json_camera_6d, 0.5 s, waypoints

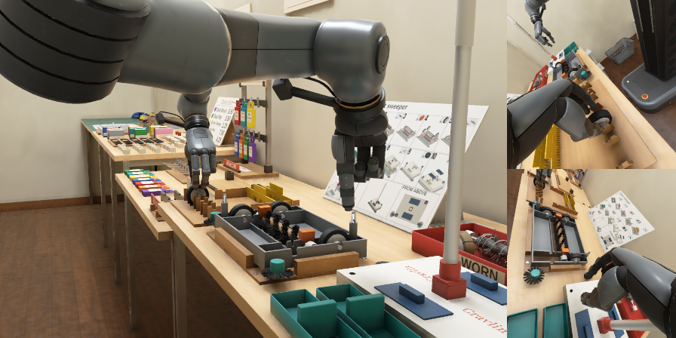R 139 38 736, 1 99 16, 35 -15 92, 16, tips 17 24 123, 25 68 125, 6 44 75, -13 40 66. L -141 31 1288, 0 99 15, -34 -14 93, 29, tips 17 -24 124, 26 -70 125, 6 -69 125, -13 -40 66. Base. Camera 1130, 0 -99 -16
{"right": {"position": [0.139, 0.038, 0.736], "rotation": [-0.937, -0.048, 0.347, 0.350, -0.150, 0.925], "gripper": 0.016, "thumb": [0.017, 0.024, 0.123], "index": [0.025, 0.068, 0.125], "middle": [0.006, 0.044, 0.075], "ring": [-0.013, 0.040, 0.066]}, "left": {"position": [-0.141, 0.031, 1.288], "rotation": [-0.940, 0.049, -0.338, -0.341, -0.142, 0.929], "gripper": 0.029, "thumb": [0.017, -0.024, 0.124], "index": [0.026, -0.070, 0.125], "middle": [0.006, -0.069, 0.125], "ring": [-0.013, -0.040, 0.066]}, "base": [0.000, 0.000, 0.000]}

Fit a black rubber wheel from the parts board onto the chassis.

{"right": {"position": [0.139, 0.038, 0.736], "rotation": [-0.937, -0.048, 0.347, 0.350, -0.150, 0.925], "gripper": 0.016, "thumb": [0.017, 0.023, 0.124], "index": [0.025, 0.068, 0.125], "middle": [0.006, 0.044, 0.075], "ring": [-0.013, 0.040, 0.066]}, "left": {"position": [-0.141, 0.040, 1.289], "rotation": [-0.940, 0.049, -0.338, -0.341, -0.142, 0.929], "gripper": 0.000, "thumb": [0.017, -0.035, 0.124], "index": [0.024, -0.060, 0.125], "middle": [0.006, -0.058, 0.125], "ring": [-0.013, -0.040, 0.066]}, "base": [0.000, 0.000, 0.000]}
